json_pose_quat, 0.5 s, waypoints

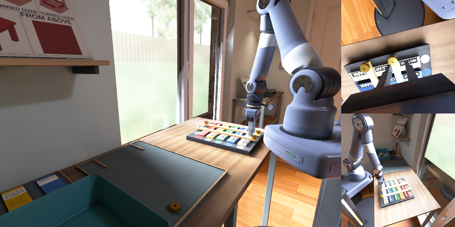R 133 -234 81, 0 0 -100, 64 77 0, 36. Base. Camera 589 591 395, -7 -97 -24, -100 7 -1
{"arm": {"position": [0.133, -0.234, 0.081], "rotation": [0.001, 0.342, 0.940, -0.001], "gripper": 0.036}, "base": [0.000, 0.000, 0.000]}

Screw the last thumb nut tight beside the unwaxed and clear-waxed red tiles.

{"arm": {"position": [0.258, -0.200, 0.081], "rotation": [0.000, 0.004, 1.000, 0.001]}}
